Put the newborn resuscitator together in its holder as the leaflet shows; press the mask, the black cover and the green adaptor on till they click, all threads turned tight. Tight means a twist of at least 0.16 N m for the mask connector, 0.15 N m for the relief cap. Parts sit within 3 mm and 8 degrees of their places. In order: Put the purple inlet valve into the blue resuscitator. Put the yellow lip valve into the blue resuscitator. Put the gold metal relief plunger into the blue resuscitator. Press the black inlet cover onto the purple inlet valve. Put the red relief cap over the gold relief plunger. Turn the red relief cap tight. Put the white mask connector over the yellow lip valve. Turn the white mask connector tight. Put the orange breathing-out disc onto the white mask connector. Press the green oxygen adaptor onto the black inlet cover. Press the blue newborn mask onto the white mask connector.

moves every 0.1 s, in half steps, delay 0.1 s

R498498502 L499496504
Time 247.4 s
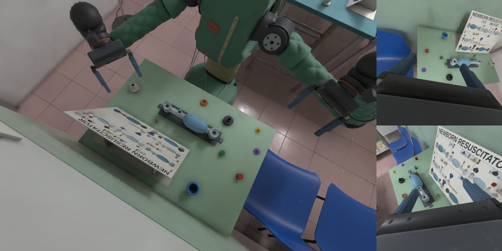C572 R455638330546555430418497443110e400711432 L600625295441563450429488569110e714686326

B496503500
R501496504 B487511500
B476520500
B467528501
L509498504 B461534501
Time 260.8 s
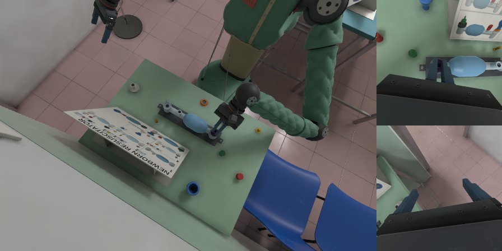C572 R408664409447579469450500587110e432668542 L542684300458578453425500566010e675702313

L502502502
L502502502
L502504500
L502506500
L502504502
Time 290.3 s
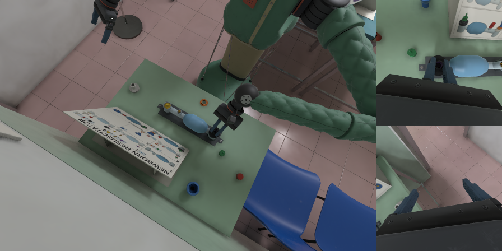C572 R408664409447579469450500587110e432668542 L542686300459578453425500567018e685631293

hold
hold
hold
L502496502
L502482502
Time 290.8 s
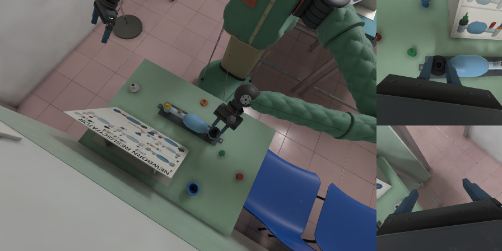C572 R408664409447579469450500587110e432668542 L542686300459578453425500567031e685631293

L504466499500500500520
L508456492502502498500
L514456482505504495500
Re499508488 L528472463510506490500e524476507
Re499508488 L541494446513508485500e531480509
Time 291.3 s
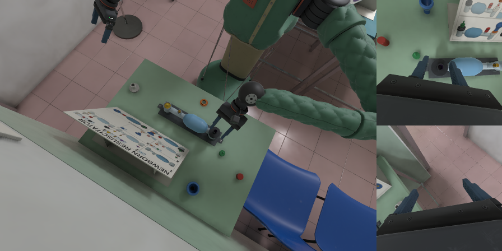C572 R408664409447579469450500587110e432668542 L546677294462583459428501569051e690625294

L549506429516512480500e533488511
L557512419519514477500e527492510
L560512414521514475500
L561510416519514475500
L561514416521514475500
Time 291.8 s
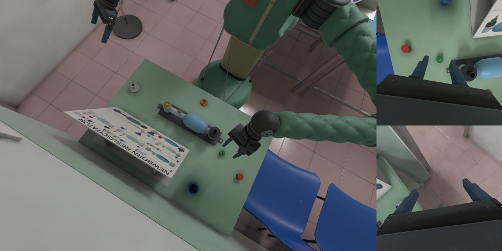C572 R408664409447579469450500587110e432668542 L559681274476594477437503578051e698623297

L559514417521514475500
L552522424519514475500e475500491
L546534434519514475500e469502489
L534548453516512480500e464510488
L522560472511508485500
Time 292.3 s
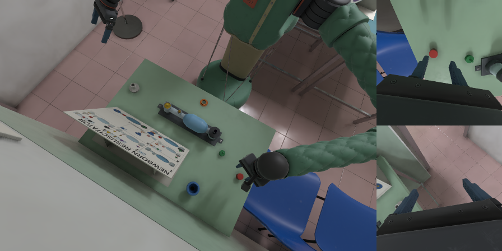C572 R408664409447579469450500587110e432668542 L572690255496600497448500586051e694623295

L511550487506504490500
L505532497
L502516502
hold
hold
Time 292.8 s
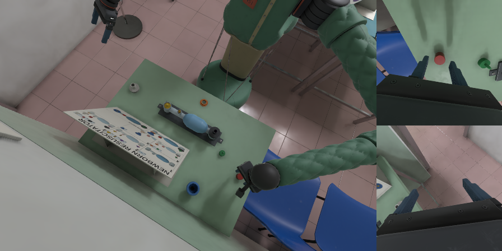C572 R408664409447579469450500587110e432668542 L573698254500600500450500587051e692626294

hold
hold
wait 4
L502510502
L503524503
L502528502
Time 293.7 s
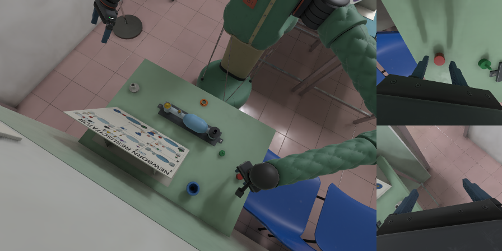C572 R408664409447579469450500587110e432668542 L573701254500600500450500586051e692627294

L502522500
L502512502
hold
L502498502
L502498502500500500460
L502498500500500500460
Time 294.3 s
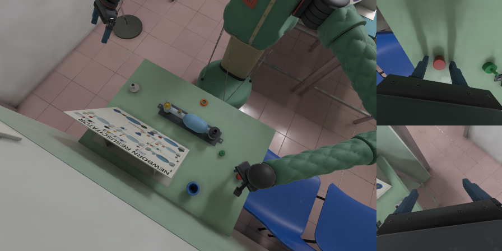C572 R408664409447579469450500587110e432668542 L573704254500600500450500586051e692629294

L502498500500500500460
L502498502500500500460
L502498502500500500472
hold
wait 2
L500480502
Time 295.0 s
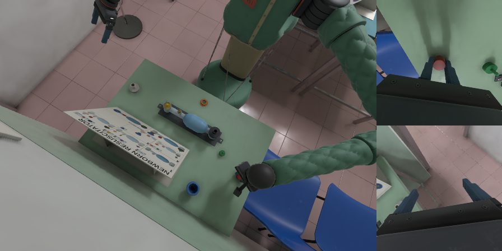C572 R408664409447579469450500587110e432668542 L573704254500600500450500587027e692629294

L498460502
L492434510498492500500e491476498
L481420523500484500500e480472494
L460424542500474500500e467472491
L445446558500466500500
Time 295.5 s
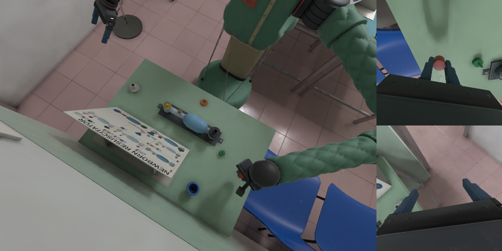C572 R408663409446579469450500587110e432668542 L568688259500600500440500580027e690622294

L434464570500464500500
L427476576500466500500
L426484579502466500500
L426484579502466502500e425488486
L424482579500466502500e419486488
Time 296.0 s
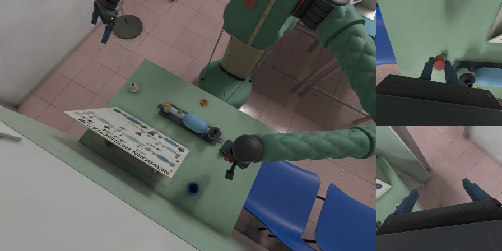C572 R408664409447579469450500587110e432669542 L550683277501600500419500559027e674619290

L424482579500466500500
L428486578500466500500
L427484576500466502500
L426482579500466502500
L424482581500464500500e402490500
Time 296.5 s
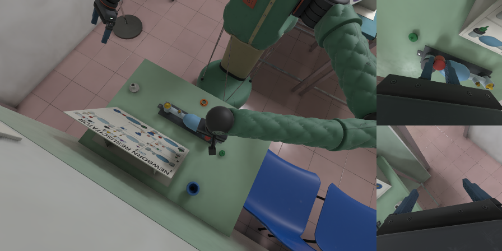C572 R408664409447579469450500587110e432668542 L529679298500600500404500530027e653616289

L424484581500464500500e400486504
L424484579500466502500e401488508
L431488573500470502500
L439490565500474500500
L454512550500482500500
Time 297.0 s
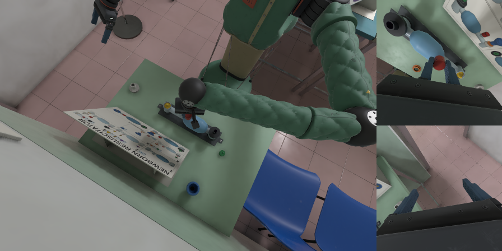C572 R408664409447579469450500587110e432668542 L508675319500600500400500499027e630612291

L472532531500490502500
L491538514500494502500
L499534506
L502518502
hold
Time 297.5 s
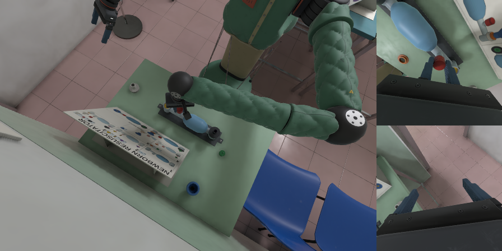C572 R408664409447579469450500587110e432668542 L503684325500600500400500491027e624617291

hold
hold
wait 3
L502498502
L502500502
L502502500
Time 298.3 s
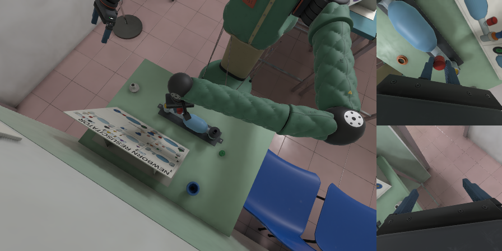C572 R408664409447579469450500587110e432668542 L503684325500600500400500491027e624617291

L502504500
hold
L502502502
L502502502
L502504502
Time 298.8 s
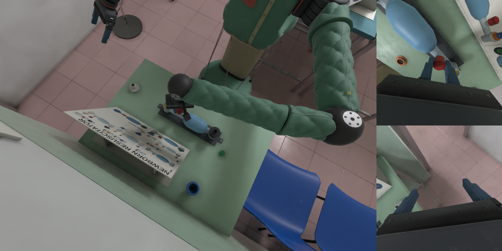C572 R408664409447579469450500587110e432668542 L502686325500600500400500491027e624618291

L502502500
hold
hold
L504498501
hold
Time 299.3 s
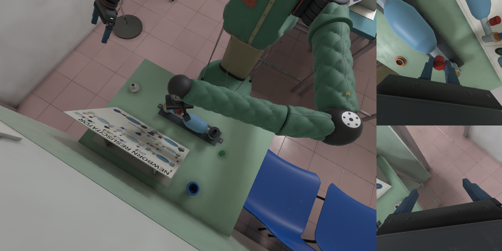C572 R408664409447579469450500587110e432668542 L502686325500600500400500491027e624618291

hold
L502498502
L502500502500508500500
L502500502500544500500
L502500502500582500500
L502500502500600500500e488506503
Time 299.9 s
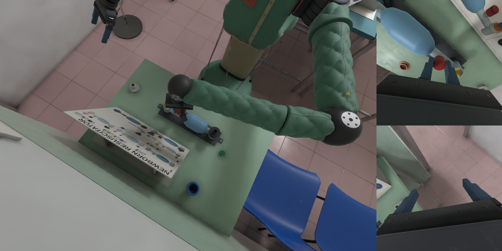C572 R408664409447579469450500587110e432668542 L502687325500600500405500532027e624619291

L502500502500606500500
L502500502500606500500
L502500500500606500500
L502500500500606500500e490508500
Re501502494 L502500500500606500500
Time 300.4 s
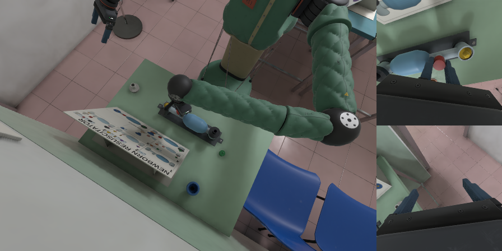C572 R408664409447579469450500587110e432668542 L502687325500600500466500594027e624620291

L504500501500604500500
L504500501500604500500e490508502
L502500502500604500500
L502500502500604500500
L502500502500606500500
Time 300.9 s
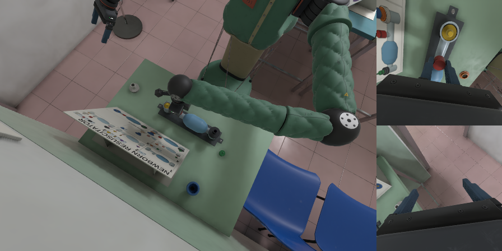C572 R408664409447579469450500587110e432668542 L502687325500600500560500580027e624621291

L502500500500602500500
L502500500500604500500e488504503
L502500500500604500500
L502500502500606500500
L504500501500604500500
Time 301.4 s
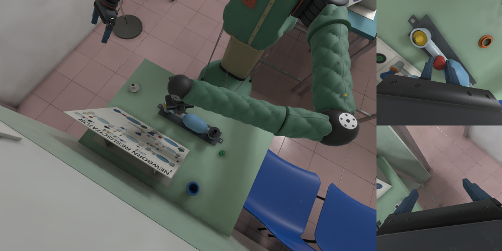C572 R408664409447579469450500587110e432669542 L502687325500600500600500495027e624622291

L504500501500606500500
L502500502500602500500e488506501
Re501502496 L502500502500604500500
L502500502500604500500
L504500499500606500500e488508503
